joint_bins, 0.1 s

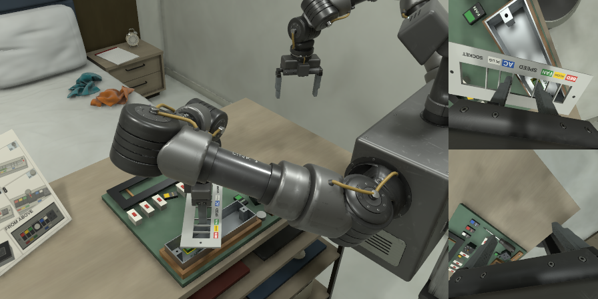R joints 136 19 -130 105 -57 37 -151, 510 -189 251, 0 0 -100, -62 -78 0, 110. L joints 116 40 -122 124 -67 8 35, 444 280 102, 0 0 -100, -70 72 0, 46. Torso joints 686. Base. Camera -124 779 848, 57 -58 -59, -71 -70 0

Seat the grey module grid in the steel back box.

128 128 128 128 128 128 128 255 126 130 127 133 128 124 96 84 128 128 128 128
